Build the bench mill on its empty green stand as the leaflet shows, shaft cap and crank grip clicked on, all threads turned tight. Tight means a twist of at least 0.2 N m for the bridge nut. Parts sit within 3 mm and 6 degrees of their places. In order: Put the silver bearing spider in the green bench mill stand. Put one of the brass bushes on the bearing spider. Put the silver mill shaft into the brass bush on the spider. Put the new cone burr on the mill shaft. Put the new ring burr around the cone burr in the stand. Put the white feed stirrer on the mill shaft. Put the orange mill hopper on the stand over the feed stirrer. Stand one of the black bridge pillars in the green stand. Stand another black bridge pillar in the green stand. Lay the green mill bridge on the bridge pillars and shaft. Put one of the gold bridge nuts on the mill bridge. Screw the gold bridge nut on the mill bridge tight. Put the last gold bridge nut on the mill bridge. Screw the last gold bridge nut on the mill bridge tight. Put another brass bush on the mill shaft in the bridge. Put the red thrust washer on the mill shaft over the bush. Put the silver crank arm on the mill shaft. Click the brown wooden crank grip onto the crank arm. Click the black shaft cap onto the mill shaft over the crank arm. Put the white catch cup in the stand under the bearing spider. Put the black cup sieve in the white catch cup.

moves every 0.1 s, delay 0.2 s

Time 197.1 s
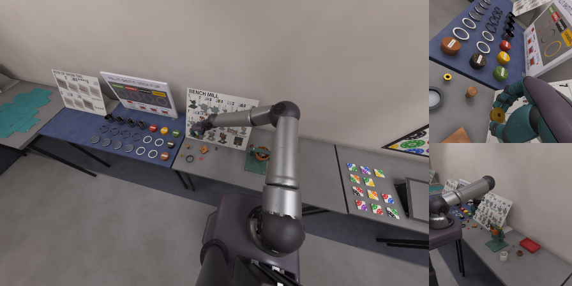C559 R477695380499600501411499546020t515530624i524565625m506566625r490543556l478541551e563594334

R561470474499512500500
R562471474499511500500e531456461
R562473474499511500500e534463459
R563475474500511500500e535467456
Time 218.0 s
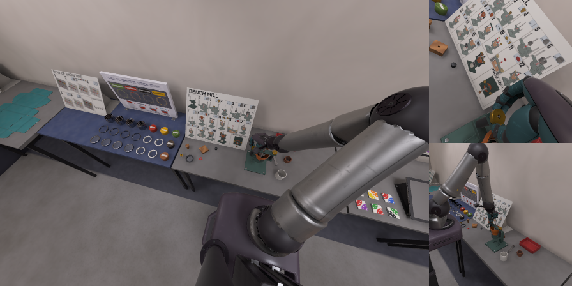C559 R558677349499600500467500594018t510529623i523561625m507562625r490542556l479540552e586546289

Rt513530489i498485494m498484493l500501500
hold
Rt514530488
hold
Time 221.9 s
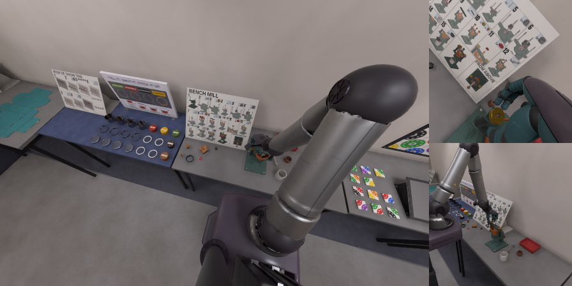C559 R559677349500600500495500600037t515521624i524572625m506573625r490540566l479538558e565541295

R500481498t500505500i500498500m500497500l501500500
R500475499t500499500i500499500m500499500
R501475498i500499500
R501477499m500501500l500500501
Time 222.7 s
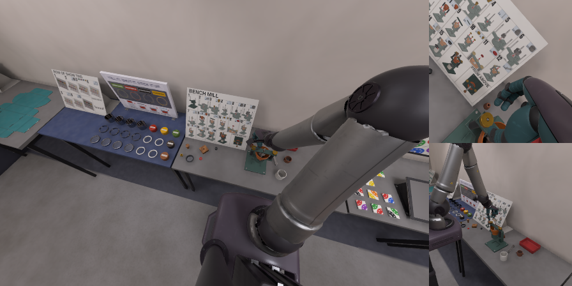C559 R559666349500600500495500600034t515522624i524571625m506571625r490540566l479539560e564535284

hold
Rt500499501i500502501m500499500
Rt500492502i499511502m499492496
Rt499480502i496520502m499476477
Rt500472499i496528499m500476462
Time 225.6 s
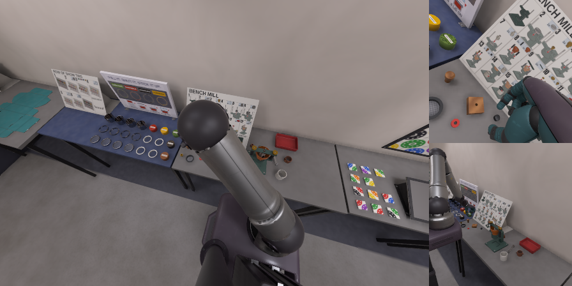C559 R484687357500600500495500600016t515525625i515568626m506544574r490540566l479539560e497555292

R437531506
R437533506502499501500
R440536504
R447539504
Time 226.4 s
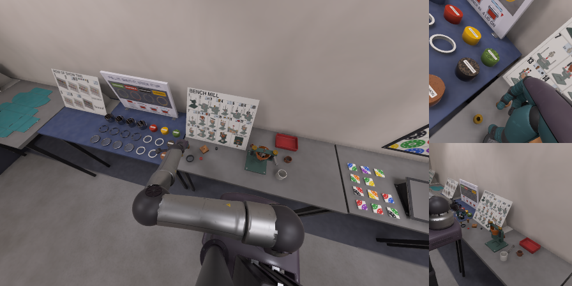C559 R447711361500600501495499600016t515525625i515568625m506544574r490540566l479539560e462604263

hold
hold
hold
hold
hold
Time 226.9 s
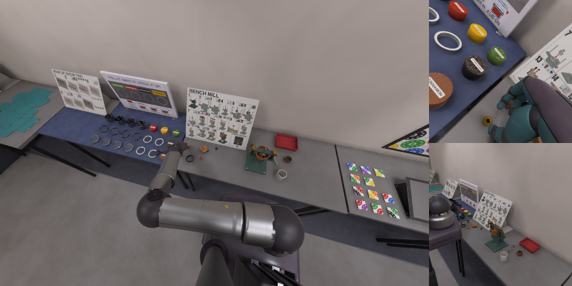C559 R445715362500600502495498600016t515525625i515568625m506544574r490540566l479539560e461612262

R502498500
hold
hold
R501499500
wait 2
R501508499
R501516498
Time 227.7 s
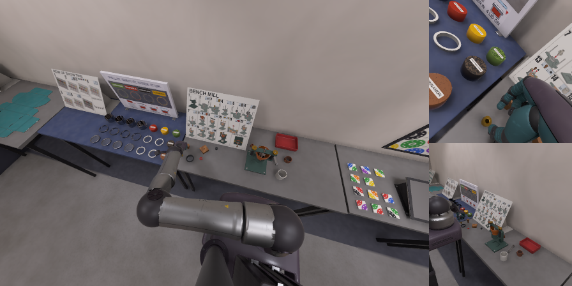C559 R445715362500600502495498600016t515525625i515568625m506544574r490540566l479539560e461612263

R501523498
R501523498
R501516499
R501509499
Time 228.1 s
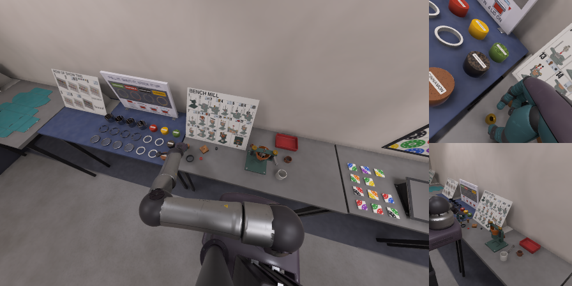C559 R445720362500600502495498600016t515525625i515568625m506544574r490540566l479539560e461615263

hold
Rt500506500i500495500
hold
Rt500506500i500495500
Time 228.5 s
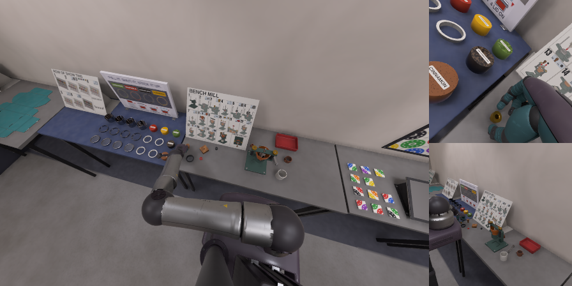C559 R445723361500600502495498600016t515525625i515568625m506544574r490540566l479539560e461618264

Rt500505500i500495500
Rt500505500i500495500
Rt500502499i500498499
Rt501505498i501496498m500500498r500500498l500500498
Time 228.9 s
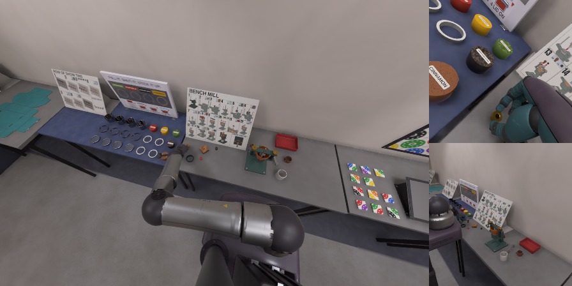C559 R445723361500600502495498600007t515532625i515563626m506544574r490540566l479539560e461618264

Rm500500497r500500497l500500497
Rt501507499i501494499m500500497r500500497
Rt500506499m500500497r500501498l501501498
hold
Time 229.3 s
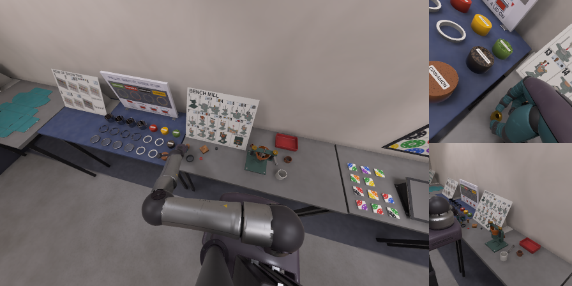C559 R445723361500600502495498600006t515532624i516562625m506544572r490540564l479539558e461618264

Rm500500498r500501498l500501498
hold
R502494499e499502497
R502484499e499492494
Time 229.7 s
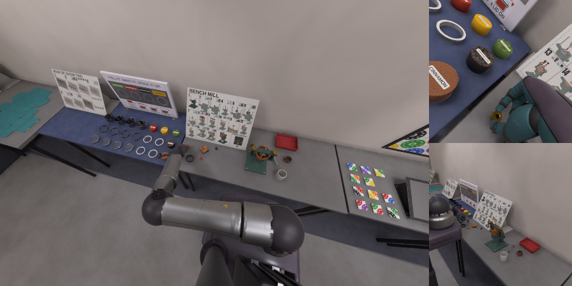C559 R445723361500600502495498600005t514533625i516562626m506544569r490541561l479540556e461618264

R508472498
R517461496
R530456494
R542454492
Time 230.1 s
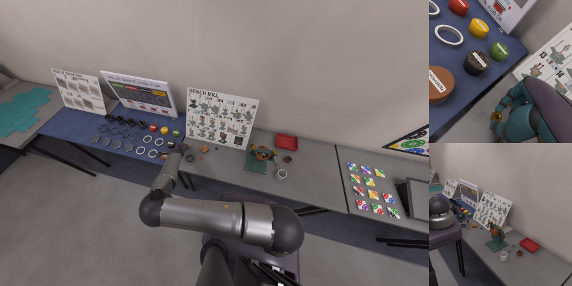C559 R446718361500600502495498600005t514533625i516562626m506544569r490541561l479540555e461615263

R552456491t502506499
R558458490
R561461490
R561462490
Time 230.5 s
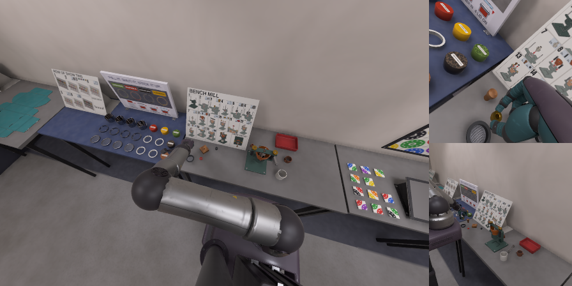C559 R460704359500600502495498600005t515533625i516562626m506544569r490541561l479540555e466590271

R561465489
R562466489
R564469490
R565471491
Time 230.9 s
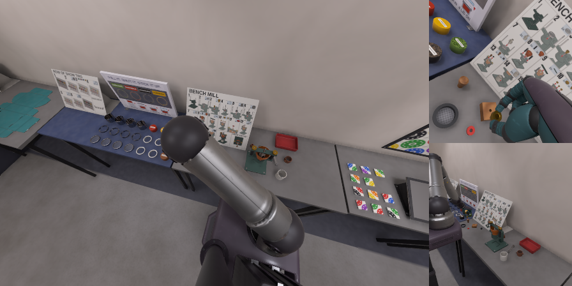C559 R479692356500600502495498600005t515533625i516562626m506544569r490541561l479540555e488563289

R566473491
R566474490
R567475490
R568476490
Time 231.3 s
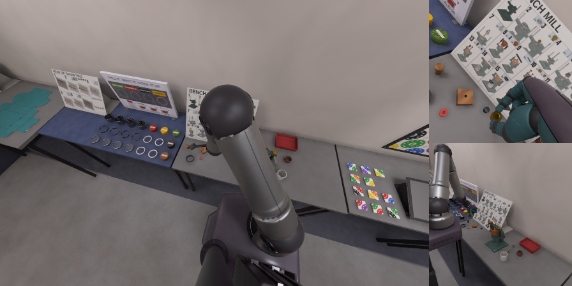C559 R500682353500600502495498600005t515533625i516562626m506544569r490541561l479540555e508550295

R568477491
R568478491
R569479491
R569481490
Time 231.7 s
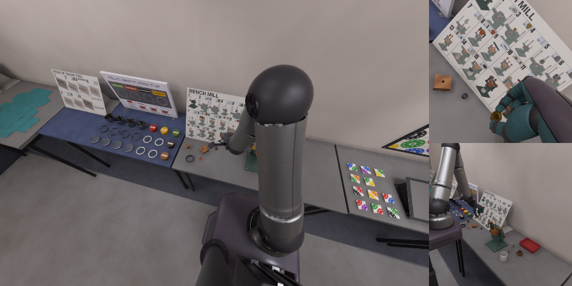C559 R522675351500600502495498600005t515533625i516562626m506544569r490541561l479540555e528541295

R570482490
R570483491500500501500
R569485491
R568487492
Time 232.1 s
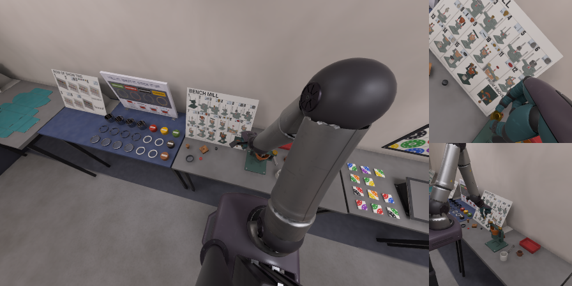C559 R547668348500600502495498600005t515533625i516562626m506544569r490541561l479540555e553535287

R562490492e548500473
R552494493e540503479
R537498494e529504486
R521500497e518503492
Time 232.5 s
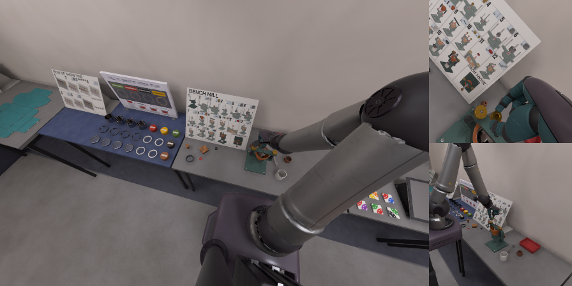C559 R567664346499600502495498600005t515533625i516562626m506544569r490541561l479540555e570534279

Re508502497
hold
hold
hold
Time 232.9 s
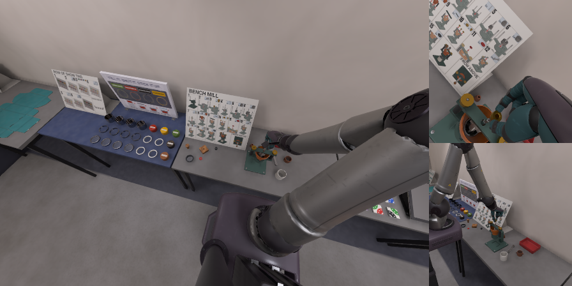C559 R572665345499600502495498600005t515533625i516562626m506544569r490541561l479540555e574535277

hold
hold
R499500498
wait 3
R499500498
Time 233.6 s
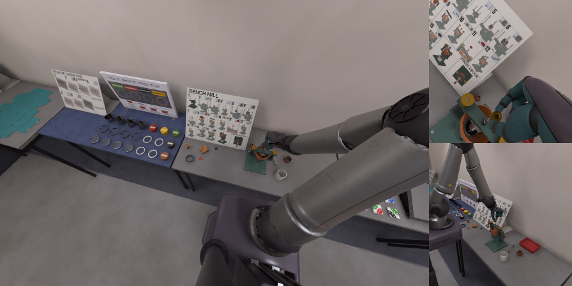C559 R572665345499600502495498600005t515533625i516562626m506544569r490541561l479540555e574535277

R500501498499501499500
R500503499
R500504499
R500505499
R500506499
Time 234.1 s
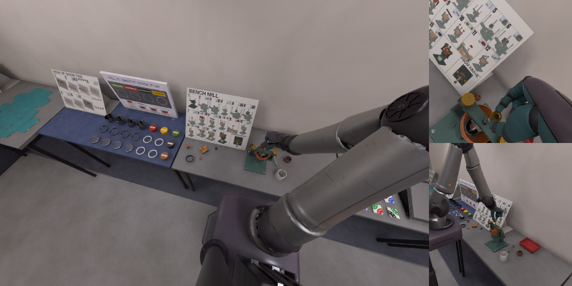C559 R572665345500600501495499600005t515533625i516562626m506544569r490541561l479540555e573535278

R500508498
R500509499
R501507499
hold
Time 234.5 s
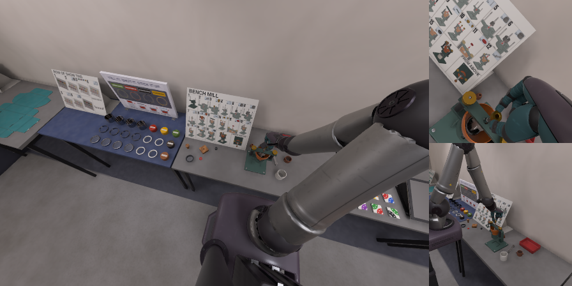C559 R572667345500600501496499600005t515533625i516562626m506544569r490541561l479540555e573536281

hold
R500500498
hold
hold
